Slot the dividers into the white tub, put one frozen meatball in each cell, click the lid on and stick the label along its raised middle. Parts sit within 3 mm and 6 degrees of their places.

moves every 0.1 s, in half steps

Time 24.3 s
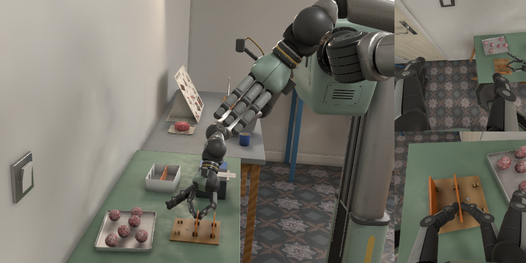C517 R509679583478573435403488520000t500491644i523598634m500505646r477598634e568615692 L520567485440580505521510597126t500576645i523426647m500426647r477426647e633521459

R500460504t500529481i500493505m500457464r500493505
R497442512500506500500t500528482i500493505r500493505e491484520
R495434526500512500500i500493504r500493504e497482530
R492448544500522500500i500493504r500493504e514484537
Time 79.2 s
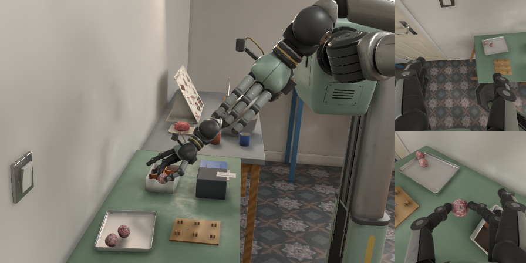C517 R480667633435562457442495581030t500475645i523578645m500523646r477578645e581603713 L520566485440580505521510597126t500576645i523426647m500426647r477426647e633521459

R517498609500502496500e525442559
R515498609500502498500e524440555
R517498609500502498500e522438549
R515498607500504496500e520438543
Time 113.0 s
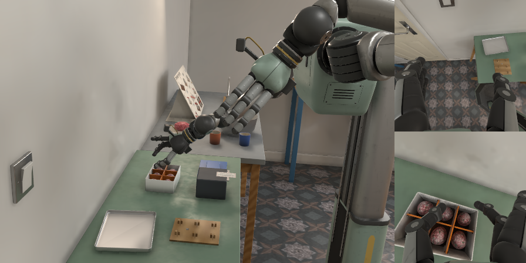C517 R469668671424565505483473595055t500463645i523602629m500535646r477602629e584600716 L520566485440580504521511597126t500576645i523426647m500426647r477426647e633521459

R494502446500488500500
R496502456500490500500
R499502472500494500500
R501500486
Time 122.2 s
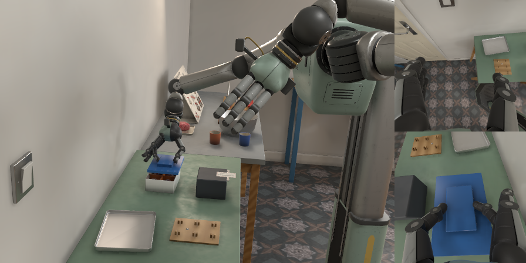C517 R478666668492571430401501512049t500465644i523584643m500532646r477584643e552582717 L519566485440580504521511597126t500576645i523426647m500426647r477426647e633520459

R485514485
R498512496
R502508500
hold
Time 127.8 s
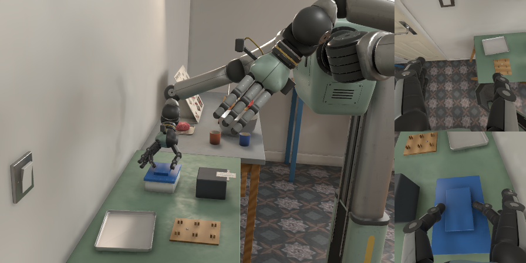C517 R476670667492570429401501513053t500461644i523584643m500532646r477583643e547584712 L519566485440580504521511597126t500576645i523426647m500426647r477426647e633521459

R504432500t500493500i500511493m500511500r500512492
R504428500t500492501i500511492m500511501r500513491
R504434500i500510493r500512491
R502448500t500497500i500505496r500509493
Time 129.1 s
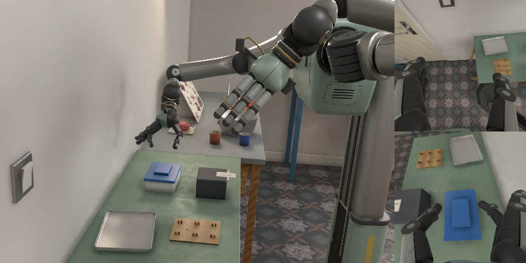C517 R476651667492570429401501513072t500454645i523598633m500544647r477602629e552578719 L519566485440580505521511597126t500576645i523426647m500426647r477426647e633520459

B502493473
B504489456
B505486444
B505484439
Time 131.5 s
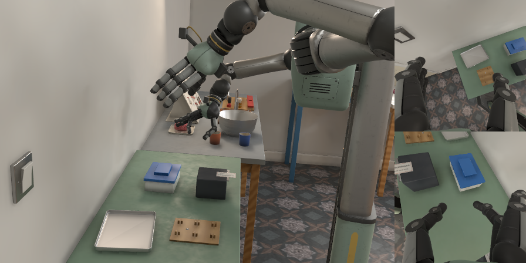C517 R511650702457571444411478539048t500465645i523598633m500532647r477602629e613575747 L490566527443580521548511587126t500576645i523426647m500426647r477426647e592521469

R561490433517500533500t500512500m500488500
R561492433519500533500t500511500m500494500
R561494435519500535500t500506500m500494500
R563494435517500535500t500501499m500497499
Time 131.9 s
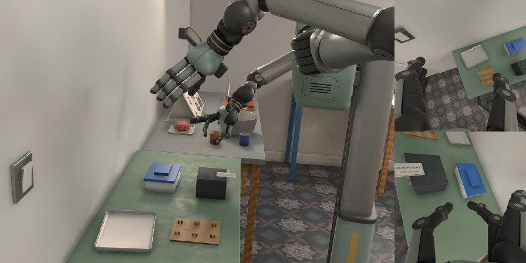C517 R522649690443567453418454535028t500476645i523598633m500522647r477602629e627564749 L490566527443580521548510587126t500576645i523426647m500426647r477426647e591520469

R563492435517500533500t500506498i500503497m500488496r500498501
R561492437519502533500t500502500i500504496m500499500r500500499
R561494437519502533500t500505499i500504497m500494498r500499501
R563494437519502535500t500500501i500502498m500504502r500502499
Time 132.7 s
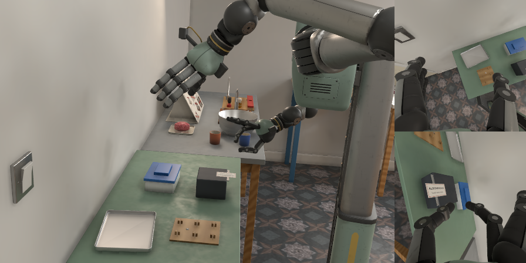C517 R550646660414541470453413515021t500480645i523602629m500518647r477602629e646578737 L490566527443580521548511587126t500576645i523426647m500426647r477426647e591520469

R557496442519500533500
R548496448517500527500
R534498463513500519500
R521500479507500512500
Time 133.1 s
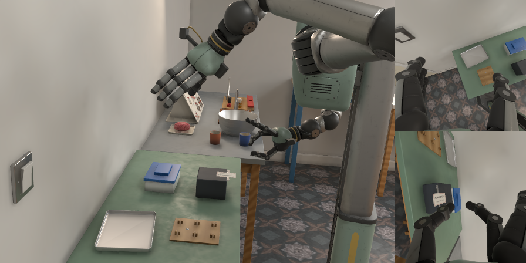C517 R560644649407527475472404503021t500480645i523602629m500518647r477602630e656587725 L490566526443580522548511587126t500576645i523426647m500426647r477426647e591520469

R513500489
R506500494500500504500
R502500500500500502500
hold
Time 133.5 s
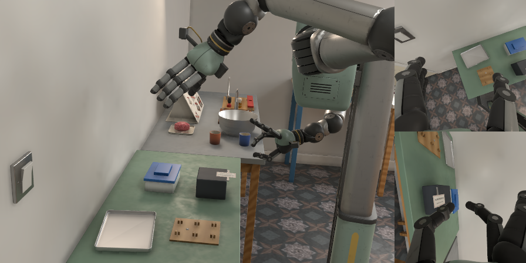C517 R561644647406524475475403502021t500480645i523602629m500518647r477602630e657588722 L490566527443580521548511587126t500576645i523426647m500426647r477426647e591520469

hold
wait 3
R498500502
hold
hold
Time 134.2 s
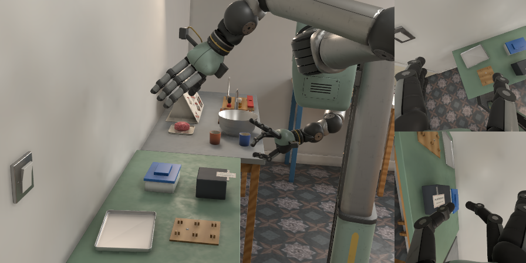C517 R561644647406524475475403502021t500480645i523602629m500518647r477602630e657588723 L490566527443580521548511587126t500576645i523426647m500426647r477426647e591520469

hold
R496516502
R492534504
R486552503
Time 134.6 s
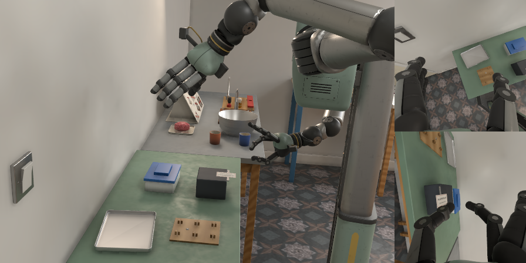C517 R560650647406524475475403502021t500480645i523602629m500518647r477602630e657590721 L490566527443580521548511587126t500576645i523426647m500426647r477426647e591520469

R480564505
R480564505
R482556505
R490540504
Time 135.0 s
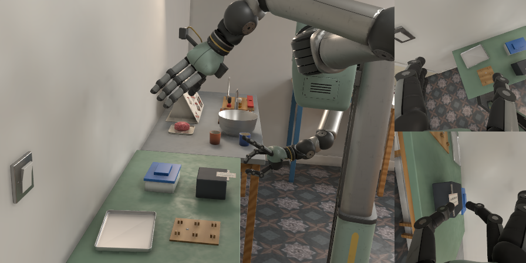C517 R555663648406523475475403502021t500480645i523602629m500518647r477602630e654597716 L490566527443580521548511587126t500576645i523426647m500426647r477426647e591520469

R494524502500498498500
R498514502
hold
R500502500
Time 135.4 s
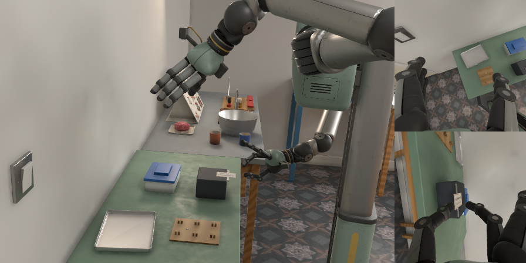C517 R555665648406524474475403502021t500480645i523602629m500518647r477602630e653599715 L490566527443580521548511587126t500576645i523426647m500426647r477426647e591520469

hold
hold
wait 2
R494512502
R486524503500502500500
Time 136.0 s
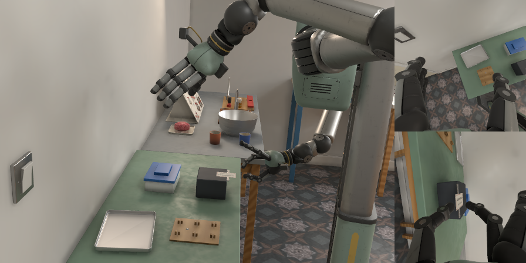C517 R554667648406524474474403502021t500480645i523602629m500518647r477602630e653600715 L490566527443580521548511587126t500576645i523426647m500426647r477426647e591520469

R478526503
R476524503
R474514503
R476506503
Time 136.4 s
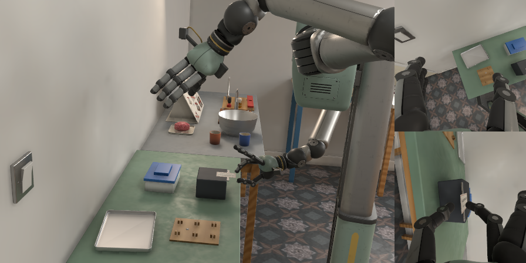C517 R548672649406524475475403502021t500480645i523602629m500518647r477602630e650604712 L490566526443580521548511587126t500576645i523426647m500426647r477426647e591520469

R480500503
R482500503
R488500501
R494500502498500500500
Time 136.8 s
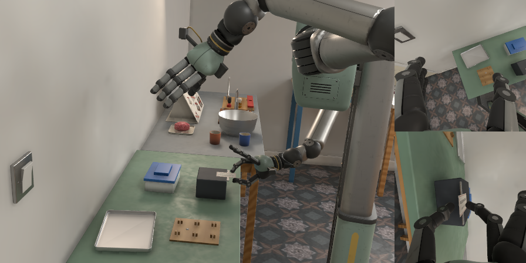C517 R545672649406524475474403502021t500480645i523602629m500518647r477602630e649605712 L490566527443580521548511587126t500576645i523426647m500426647r477426647e591520469

hold
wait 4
R502498500t500504500m500496500
R504498500t500505500m500495500
Rt500505500m500494500
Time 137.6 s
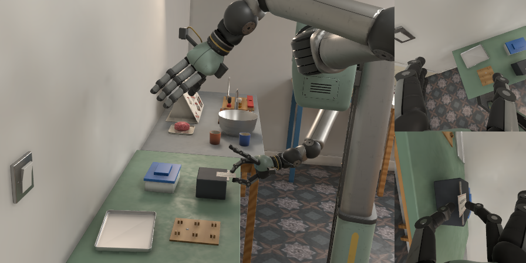C517 R545672649406524475474403503016t500482645i523602629m500516647r477602630e649605712 L490566527443580521548511587126t500576645i523426647m500426647r477426647e591520469

Rt500505500m500494500
Rt500505500m500494500
Rt500505500m500494500
Rt500505500m500494500
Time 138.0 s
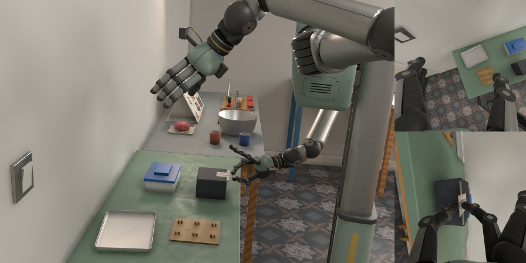C517 R545671649406524475474403503004t500487645i523602629m500509647r477602630e649605712 L490566527443580521548511587126t500576645i523426647m500426647r477426647e591520469

Rt500505500m500495500
Rt500505500
Rt500503498m500494497
Rt500507496i500496504m500487493r500498502
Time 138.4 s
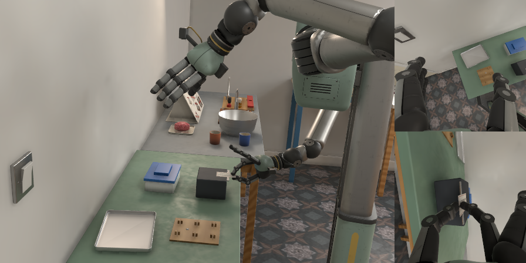C517 R545671649406524475475403503000t500491645i523602629m500507648r477602630e649605712 L490566527443580521548511587126t500576645i523426647m500426647r477426647e591520469

Rt500510494i500494505m500480489r500494505
R500492502502500500500t500511494i500494505m500480489r500492507
R498484502t500511495i500494505r500493506e493494514
R498478502i500494505r500494505e493492516
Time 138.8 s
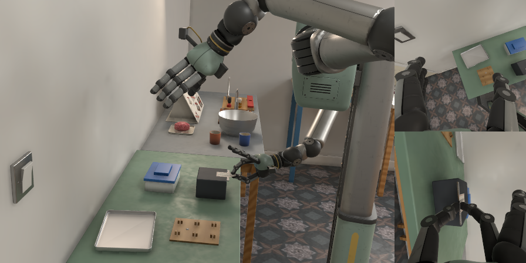C517 R544670649406524475474403502000t500492644i523597634m500505646r477595635e648604713 L490567526443580522548510587126t500576645i523426647m500426647r477426647e591520469

R496474502i500493505r500494504e499490514
R494468504i500494504
R494458504
R492446510500496500500i500495503r500495503
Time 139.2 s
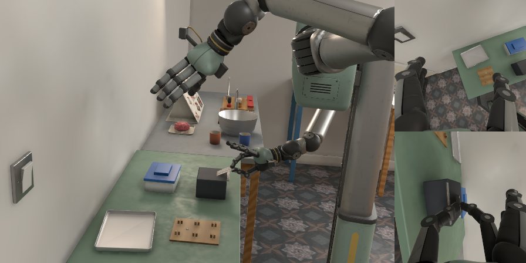C517 R543663649406524475474403502000t500492644i523589640m500505646r477589639e648602716 L490566527443580521548511587126t500576645i523426647m500426647r477426647e591520469

R485438519500492500500
R468450543500486496500i500495503r500495503
R451468566500478494500
R441482580500472494500
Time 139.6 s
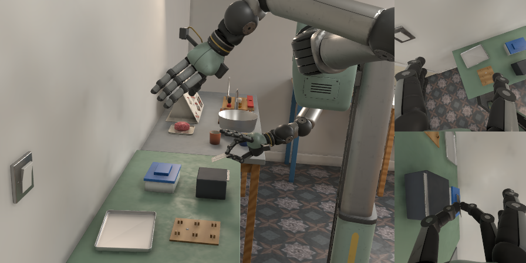C517 R536652658410527466472404499000t500492644i523585642m500505646r477585642e642591730 L490566526443579522548510587126t500576645i523426647m500426647r477426647e591520469

R436492585502470492500i500498501r500498501
R434494587502468490500
R434494589502468490500
R434494587502468490500
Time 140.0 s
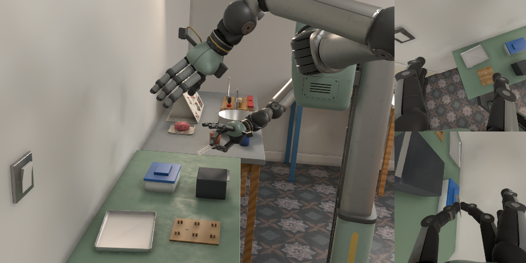C517 R524651674420532449467406491000t500492644i523583643m500505646r477583643e630578743 L490566527443580521548511587126t500576645i523426647m500426647r477426647e591520469

R434494585502468492500i500498501r500498501
R436496587502468492500
R436496585502470490500
R443496578502472490500
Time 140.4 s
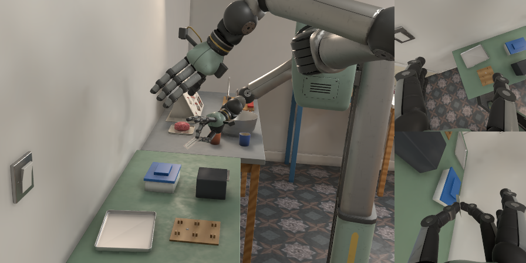C517 R510651693437538432465408482000t500492644i523582644m500505646r477582644e617578745 L490566527443580521548511587126t500576645i523426647m500426647r477426647e591520469

R449496566502474492500
R464494545502482494500
R479494529502490496500
R491498516502494498500
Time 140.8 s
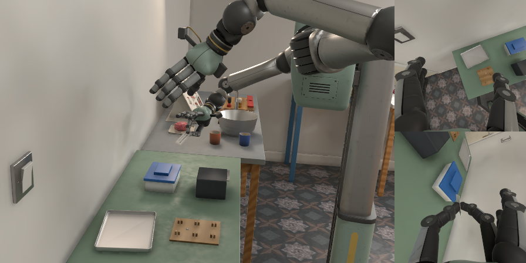C517 R500650707451541423463410475000t500492644i523581644m500505646r477581644e602579745 L490567527443580521548511587126t500576645i523426647m500426647r477426647e591520469

R498498508
hold
hold
hold
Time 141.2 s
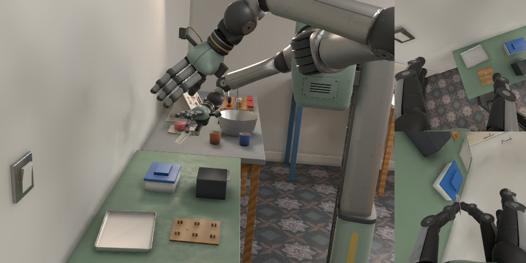C517 R499650708452542423464410474000t500492644i523581644m500505646r477581644e600578745 L490566527443580521548511587126t500576645i523426647m500426647r477426647e592520469

hold
hold
R502498498
R504498498
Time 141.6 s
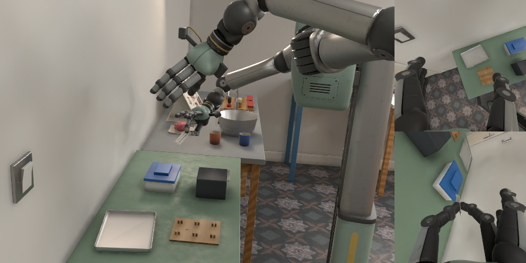C517 R499650707452542423464410474000t500492644i523581644m500505646r477581644e600578745 L490566527443580521548511587126t500576645i523426647m500426647r477426647e591520469

R504498498
hold
hold
hold
B499496506
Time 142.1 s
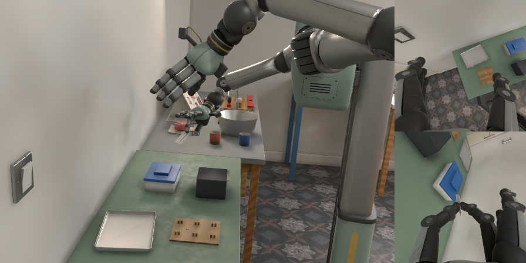C517 R499650707452542423464411474000t500492644i523581644m500505646r477581644e600578745 L490566527443580521548511587126t500576645i523426647m500426647r477426647e591520469

B496489516
R504498500500498500500 B494481527
B491473538
B490467547
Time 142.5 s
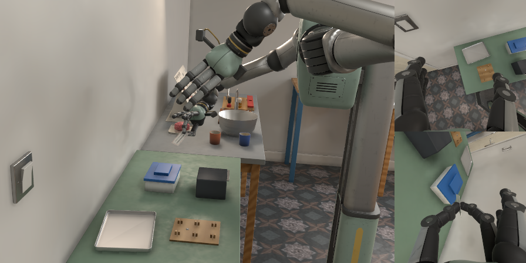C517 R496650704460542419466411470000t500492644i523581644m500505646r477581644e594578750 L503567523442580516539510591126t500576645i523426647m500426647r477426647e606520475

B488460557
B487455564
B486451569
B486449573
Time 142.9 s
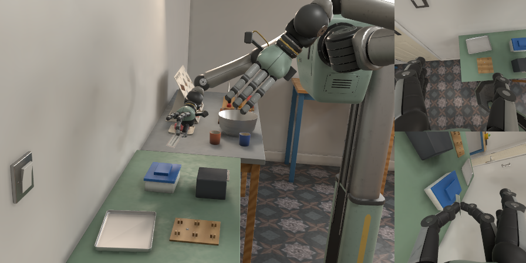C517 R489650698477542412473411464000t500492644i523581644m500505646r477581644e576578761 L532566522440580504520510597126t500576645i523426647m500426647r477426647e641520494

B485447576
B485446578
B485446578
B486448575
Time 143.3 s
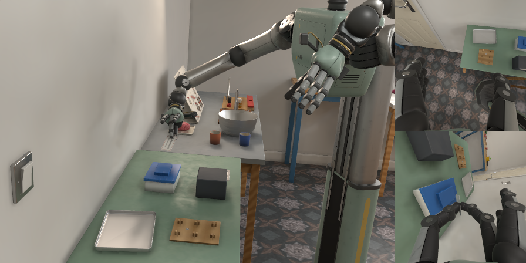C517 R482650688498542409482411459000t500492644i523581644m500505646r477581644e552578770 L565566528440579490497511599126t500576645i523426647m500426647r477426647e678520525

B486450571
B487453566
B489460557
B490466550
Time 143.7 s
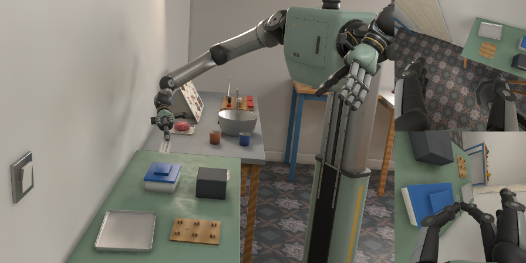C517 R479650681514542410489410457000t500492644i523581644m500505646r477581644e530578773 L588566538443579479480511597126t500576645i523426647m500426647r477426647e702520558

B491472542
B493479530
B496487519
B498495508
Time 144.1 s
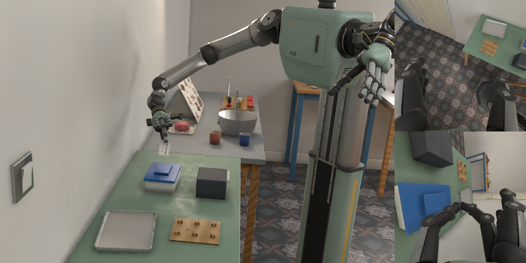C517 R477650676523542412494410456000t500492644i523581644m500505646r477581644e519578773 L601566544445579474470511595126t500576645i523426647m500426647r477426647e712520577

hold
R502498496
hold
hold
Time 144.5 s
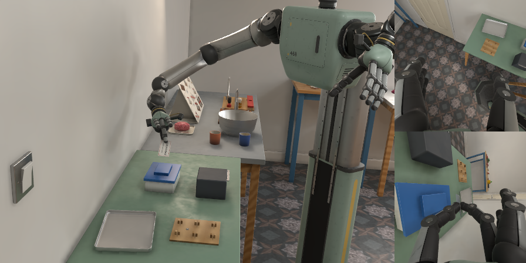C517 R477650675523542412494411456000t500492644i523581644m500505646r477581644e519578773 L601567543445580474470510595126t500576645i523426647m500426647r477426647e712520577

hold
hold
hold
hold
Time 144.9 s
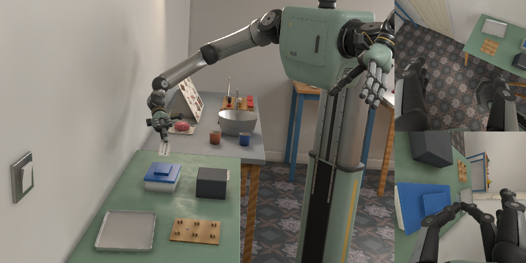C517 R477650675523542412494411456000t500492644i523581644m500505646r477581644e519578773 L601566544445580474470511595126t500576645i523426647m500426647r477426647e713520577

hold
Lt500501500i500499500m500499500r500499500
R502498502 Lt500508495i500492496m500492496r500492496
Lt500517489i500482490m500482490r500482490
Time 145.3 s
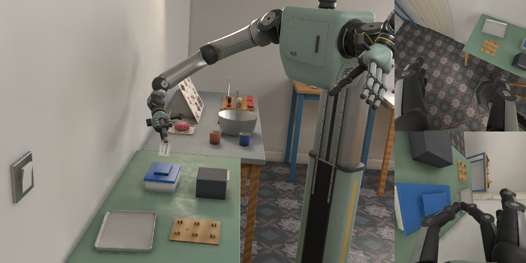C517 R477650675523542412494411456000t500492644i523581644m500505646r477581644e519578773 L601566543445580474470511595126t500577644i523424646m500424646r477424646e713520577

Lt500523483i500476485m500476485r500476485
Lt500521483i500480486m500480486r500480486
Li500487490m500487490r500487490
Rt500509495m500482490
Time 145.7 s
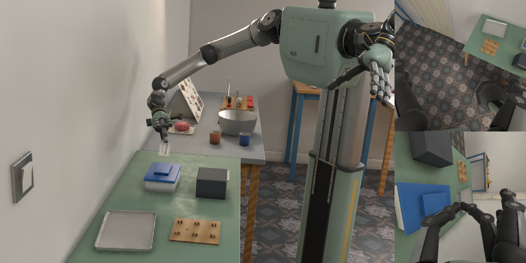C517 R477650675523542412494411456000t500492644i523581644m500505646r477581644e519578773 L601566543445580474470511595126t500600627i523400630m500400630r477400630e713520577

Rt500508496i500499500r500499500
hold
Ri500499500r500499500
Rt500509496i500498501r500498501 L500498502
L496500502502498502500
